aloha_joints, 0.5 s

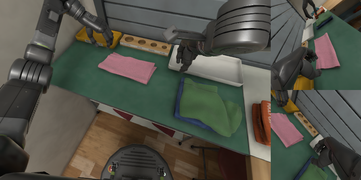R joints 125 44 -101 130 -108 80 -94, 442 -124 952, 0 0 -100, 100 3 0, 28, tips 14 26 125, 21 68 125, 4 68 125, -12 69 122, -28 71 109. L joints 77 25 -29 58 82 -106 -69, 597 206 896, 0 -5 -100, 7 100 -5, 40, tips 15 -19 124, 21 -74 125, 4 -74 125, -12 -75 122, -28 -77 109. Torso joints 190. Base. Head 5 50. Camera 144 7 1258, 51 5 -86, 8 -100 -1
[1.345, 0.434, -0.509, 1.006, 1.439, -1.854, -1.199, 0.42, 0.015, -0.019, 0.124, 0.021, -0.074, 0.125, 0.004, -0.074, 0.125, -0.012, -0.075, 0.122, -0.028, -0.077, 0.109, 2.190, 0.776, -1.761, 2.263, -1.877, 1.398, -1.640, 0.29, 0.014, 0.026, 0.125, 0.021, 0.068, 0.125, 0.004, 0.068, 0.125, -0.012, 0.069, 0.122, -0.028, 0.071, 0.109, 0.190, 0.000, 0.000, 0.000, 0.086, 0.874]

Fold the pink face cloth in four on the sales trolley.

[1.373, 0.406, -0.668, 0.893, 1.542, -1.883, -1.446, 0.41, 0.015, -0.019, 0.124, 0.021, -0.074, 0.125, 0.004, -0.074, 0.125, -0.012, -0.075, 0.122, -0.028, -0.077, 0.109, 2.190, 0.776, -1.760, 2.263, -1.876, 1.398, -1.640, 0.29, 0.015, 0.026, 0.124, 0.021, 0.069, 0.125, 0.004, 0.068, 0.125, -0.012, 0.069, 0.122, -0.028, 0.071, 0.109, 0.190, 0.000, 0.000, 0.000, 0.087, 0.873]
